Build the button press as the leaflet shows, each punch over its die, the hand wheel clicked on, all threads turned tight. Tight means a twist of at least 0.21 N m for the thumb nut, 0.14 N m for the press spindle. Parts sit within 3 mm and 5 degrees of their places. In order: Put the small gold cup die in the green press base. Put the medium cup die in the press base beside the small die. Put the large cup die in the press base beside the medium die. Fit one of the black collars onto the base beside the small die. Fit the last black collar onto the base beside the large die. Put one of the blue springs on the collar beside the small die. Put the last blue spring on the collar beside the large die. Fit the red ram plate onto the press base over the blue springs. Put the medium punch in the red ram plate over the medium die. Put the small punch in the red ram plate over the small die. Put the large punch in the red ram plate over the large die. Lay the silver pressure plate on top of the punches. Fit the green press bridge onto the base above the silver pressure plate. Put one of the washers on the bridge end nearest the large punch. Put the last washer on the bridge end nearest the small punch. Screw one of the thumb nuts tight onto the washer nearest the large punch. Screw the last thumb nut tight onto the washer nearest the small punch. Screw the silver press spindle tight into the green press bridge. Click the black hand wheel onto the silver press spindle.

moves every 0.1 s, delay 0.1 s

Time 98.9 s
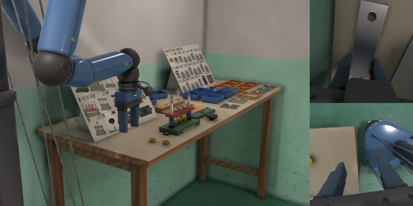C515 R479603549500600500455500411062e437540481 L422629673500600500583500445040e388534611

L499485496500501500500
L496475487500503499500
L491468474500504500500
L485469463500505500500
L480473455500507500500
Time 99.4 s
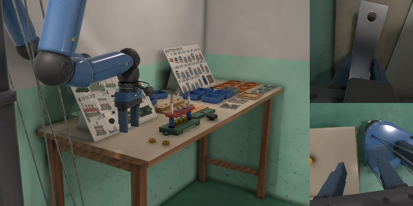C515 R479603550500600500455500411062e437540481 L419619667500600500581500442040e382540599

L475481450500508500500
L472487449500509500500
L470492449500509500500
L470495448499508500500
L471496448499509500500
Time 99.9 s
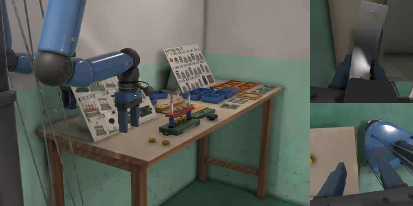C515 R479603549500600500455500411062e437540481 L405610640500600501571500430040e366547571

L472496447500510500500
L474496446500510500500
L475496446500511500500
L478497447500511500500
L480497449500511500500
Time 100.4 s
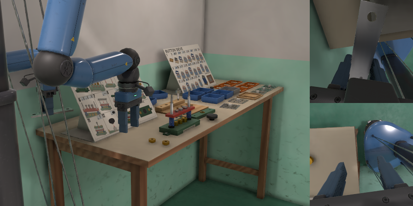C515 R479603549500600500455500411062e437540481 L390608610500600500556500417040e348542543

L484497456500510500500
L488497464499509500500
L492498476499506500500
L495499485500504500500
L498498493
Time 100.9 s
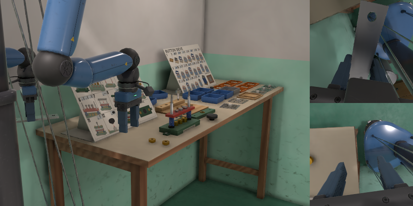C515 R479603549500600500455500411062e437540481 L382607588500600500541500409040e330531530

hold
hold
hold
L500499499 B500497500
B499490500
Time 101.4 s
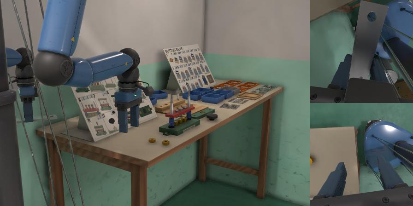C515 R479603549500600500455500411062e437540481 L382607587500600500539500408040e327530531

B498480501
B497472502
B497465501
B496459501
B496455502
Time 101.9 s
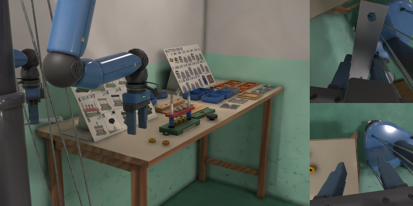C515 R488603542501600500455500411062e447540474 L391607579500600500540500408040e337530523

B496454502
B496453502
B495454502
B495456502
B496460502
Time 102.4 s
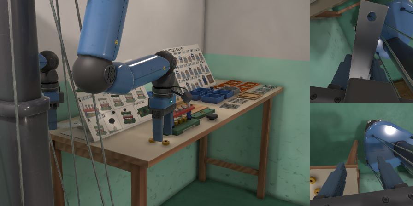C515 R509603527500600500456500410062e468540458 L411607563500600500540500408040e357530507

B497466501
B498473501
B498481501
B499489501
B500496501
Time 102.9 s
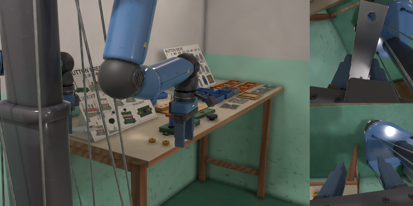C515 R524603517500600500456500410062e482540448 L426607552500600500541500409040e371530496

B500497505
L499499501 B500494512
B500489520
B500485526
B501481532
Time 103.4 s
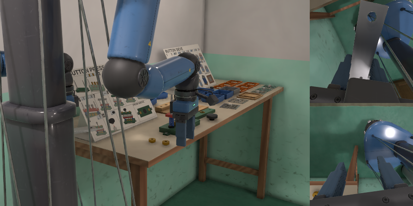C515 R524603519501600500459500409062e487540448 L425607551500600500544500410040e375530492

B501478538
B501475545
B501472550
B502469555
B502467561
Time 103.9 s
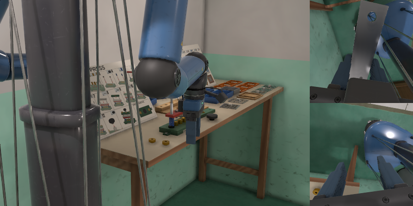C515 R531603525501600500474500403062e505540449 L428607541500600500558500418040e387530475

B502464565
B502461569
B503459572
B503458575
B503457578
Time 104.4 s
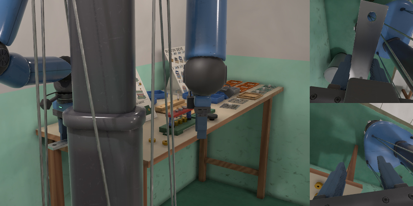C515 R538603537500600500500500400062e532540457 L434607526500600500577500436040e411530452

B503456580
B503455581
B503454582
B504454582
B504454582
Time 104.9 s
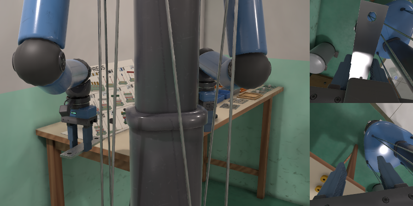C515 R542603554500600500531500405062e561540476 L447607512500600500593500462040e448530434

B503455581
B503456579
B503457576
B503459574
B502461571
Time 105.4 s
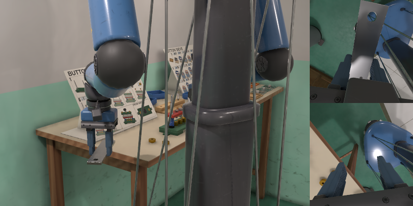C515 R541603572500600500558500419062e583540503 L463607502500600500600500493040e488530428

B502462568
B502464564
B502467559
B501470554
B501473548
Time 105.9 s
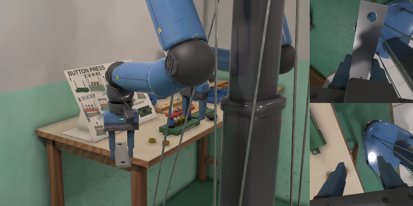C515 R536603585500600500577500437062e593540530 L479607498500600500598500519040e521530433

B501477542
B501480536
B500483530
B500487524
B500491517
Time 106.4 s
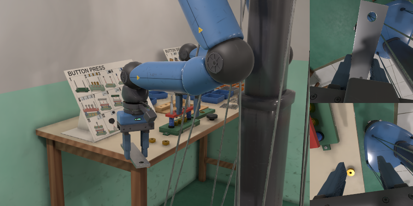C515 R531603592500600500586500449062e597540547 L488607497500600500594500534040e540530440

B500494510
hold
B500496501
B500490500
B499482500
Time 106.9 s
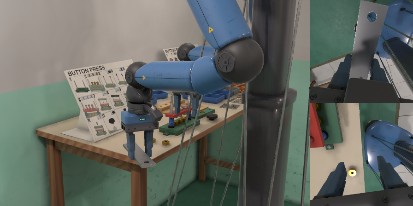C515 R530603594500600500588500452062e597540551 L490607498500600500593500537040e545530442

B499476500
B499470500
B499464500
B499459500
B498456500
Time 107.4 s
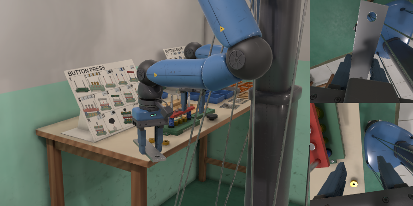C515 R538603606500600501588500453062e606540563 L499607510500600500593500537040e553530454

B498453500
B498450500
B498448500
B498447500
B499448501
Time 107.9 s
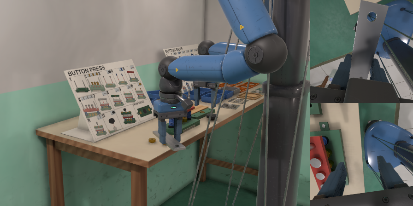C515 R554603628500600501588500453062e621540585 L514607531500600500593500537040e569530476

B499449501
B498451500
B498454500
B498458500
B499462500
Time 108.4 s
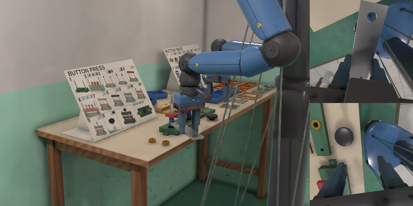C515 R570603651500600500588500453062e637540608 L530607555500600500593500537040e585530499

B499467500
B499472501
B499479501
B500486500
B500493500
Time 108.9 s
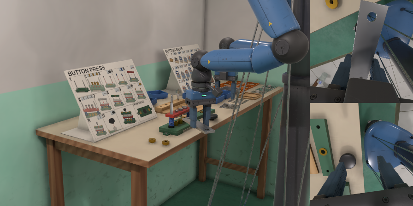C515 R580603666500600500588500453062e647540622 L541607569500600500593500537040e595530513

hold
hold
hold
hold
hold
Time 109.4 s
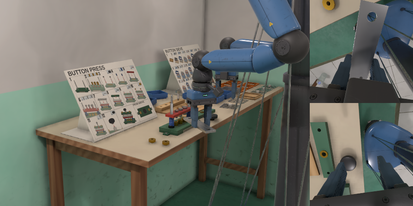C515 R580603666500600501588500453062e648540624 L541607570500600500593500537040e596530515

L499496506500502500500
L495493511500505500500
L490488520500510500500
L486483529501515500500
L482478538501519500500
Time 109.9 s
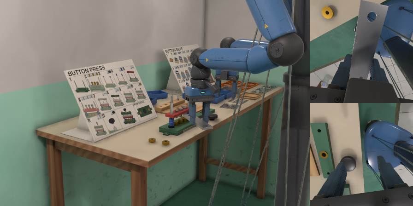C515 R581603667500600500588500453062e648540624 L539604575500600500596500529040e591533515

L480475544500522500500
L479474547500524500500
L479475547500524500500
L478476547501524500500
L478479546501524500500
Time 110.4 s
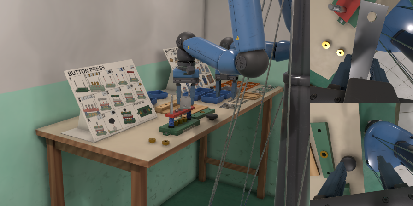C515 R581603667500600500588500453062e648540624 L528592598500600499599500487040e572544533

L478486543501521500500
L478493540501519500500
L481497533501515500500
L486499525501511501500
L491500517500508501500
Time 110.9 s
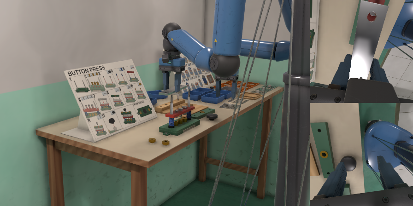C515 R581603667500600500588500453062e648540624 L516586621501600500587499450040e557547556

L494500510500505500500
hold
hold
hold
hold
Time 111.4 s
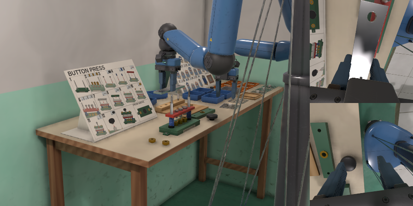C515 R581603667500600500588500453062e648540624 L513586627500600500582500443040e554547560

L506499502
L513499504
L521500506
L525500507
L521501506
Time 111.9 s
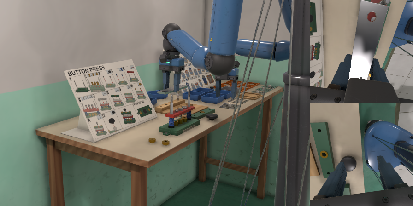C515 R581603667500600500588500453062e648540624 L518587628500600500582500443040e555547560

L514504504
L507508502
L501512501
L500517500
L500520499
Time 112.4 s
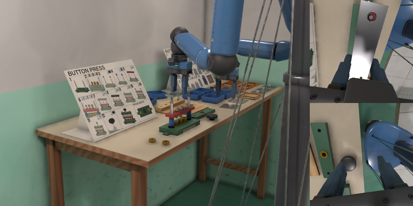C515 R581603667500600500588500453062e648540624 L525591630500600500582500443040e556547558

L500519500
L500516500
L501517500
L500518500
L500512500
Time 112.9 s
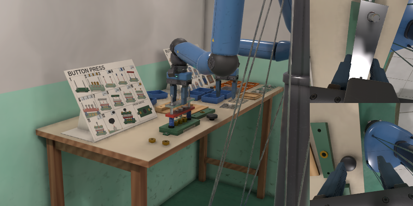C515 R581603667500600500588500453062e648540624 L525602630500600500582500443040e557547557

L500506500
hold
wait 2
L500500500500500500512
hold
hold
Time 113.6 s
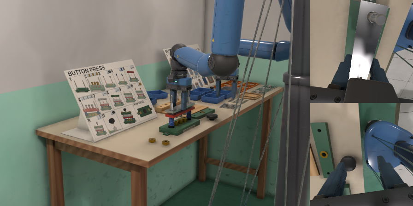C515 R581603667500600500588500453062e648540624 L525607630500600500582500443040e557547557

hold
hold
hold
R498501501 L501496499
R493504504500501500500 L500491499
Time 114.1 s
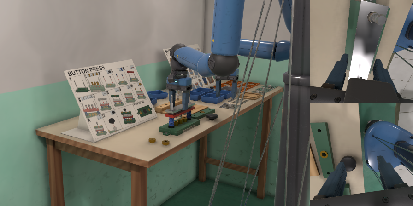C515 R581603667500600500588500453062e648540624 L525607630500600500582500443052e557547557

R485509509500503500497 L497488496500498500500
R476515515500505500500 L493490490500495500500
R469520519500506500500 L487494481500489500500
R465523522500507500500 L479497471500483500500
R468522520500506500500 L472498462499479500500
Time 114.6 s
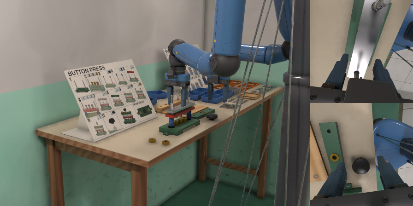C515 R571610673500600500585500447061e638544630 L522602625500600500587500451052e558547554

R476519515500505500500 L468498458499476500500
R484515510500504501500 L465497457500474500500
R490511506 L464497456500474501500
R496506503500501500500 L465497459499475501500
L467497463499477500500
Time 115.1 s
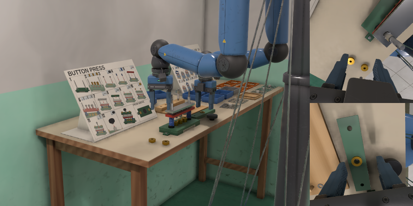C515 R558620680500600500580500440059e625547638 L504600603500600501600500494052e563547549

R500500500 L471498469499480500500
L477499475499484501500
L483499482499489501500
L489498489500493501500
L495499494500496500500
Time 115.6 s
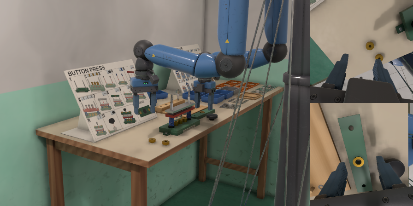C515 R558621681500600500580499439059e624547639 L490600587500600500596500529052e561547551

hold
hold
L500499500
hold
R500503500
R500508499 L500500500
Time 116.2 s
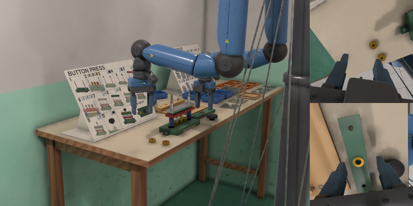C515 R558620681500600500580500439059e624547639 L488599585500600500595500532052e561547552

R500512499501501500500
R499515500
R500514500
R500509500
R500505501500500501470
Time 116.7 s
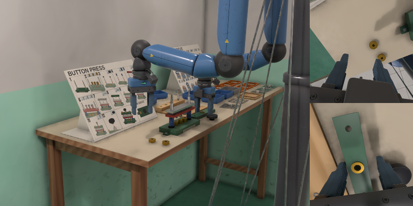C515 R558627680500600500579500439059e623547640 L488599585500600500595500532052e560547552

hold
hold
hold
hold
hold
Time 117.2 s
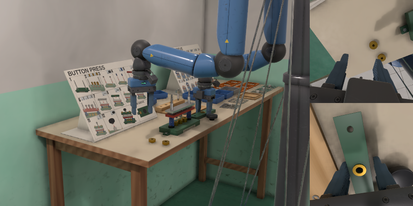C515 R558628681499600501579501439040e623547640 L488599585500600500595500532052e560547552

R500500499
hold
R500496499
R500490499
R496477499
R491464496500501500500
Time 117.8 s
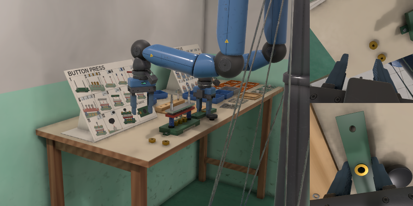C515 R558626681500600500579500439040e623547639 L488599585500600500595500532052e560547552

R486452493500502500500
R482447490500502500500
R477449485500502500500
R473454479
R470459473
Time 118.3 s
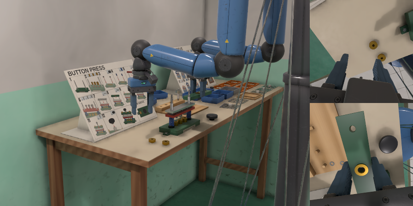C515 R548601675500600501577500436040e622547641 L488599585500600500595500532052e560547552

R468463467499499500500
R469470463499497500500
R471477460500496501500
R476485462500496501500
R481492467500496500500
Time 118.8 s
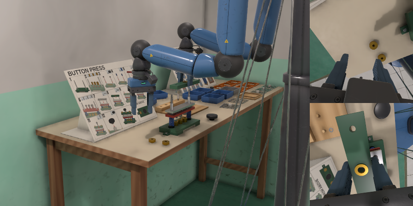C515 R532586655500600501580500439040e610547644 L488599585500600500595500532052e560547552

R487496475499497500500
R491497484499498501500
R495498492
hold
R500497499
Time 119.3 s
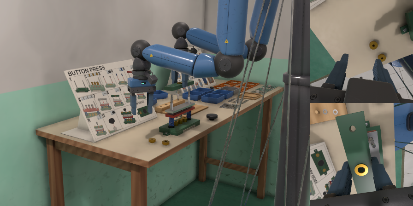C515 R527586646500600500582500443040e604546643 L488599585500600500595500532052e560547552

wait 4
R500496499
hold
hold
hold
R501498493
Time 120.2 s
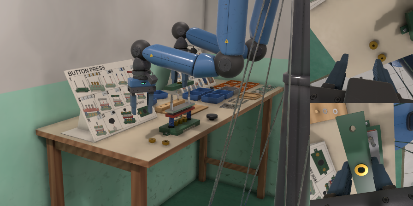C515 R526586645500600500582500443040e604546643 L488599585500600500595500532052e560547552

R501498486
R502498479
R502499474
R502501478
R501503486
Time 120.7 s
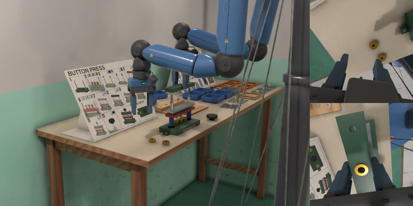C515 R527586637500600500582500442040e605546642 L488599585500600500595500532052e560547552

R501507494
R501511499
R500515500
R501516500
R501511500
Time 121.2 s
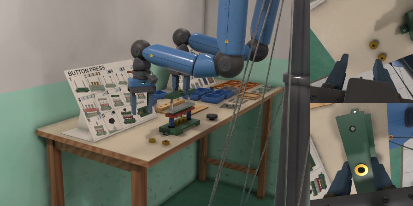C515 R527593633500600500582500443040e606547642 L488599585500600500595500532052e560547552

R500505499
R500500499
hold
hold
R500500500500500500512
hold
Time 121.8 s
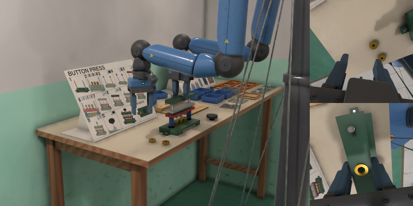C515 R527597633500600500582500443040e606547642 L488599585500600500595500532052e560547552

hold
hold
hold
hold
R501496500
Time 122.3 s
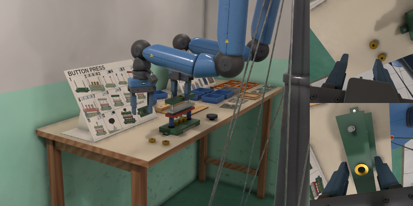C515 R527597633500600500582500443052e606547642 L488599585500600500595500532052e560547552

R501490500
R500486502500499500500
R498483505500497500500
R495486514500494500486
R492493526500489500500
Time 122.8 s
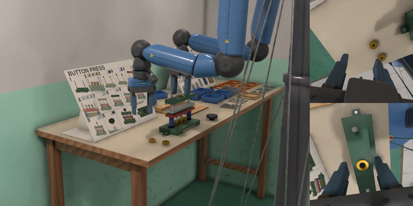C515 R527592634499600500583500444052e605546642 L488599585500600500595500532052e560547552

R489500537499484500500
R489504545499479500500
R494513547500477500500
R501524543501476500500
R508534538501475500500
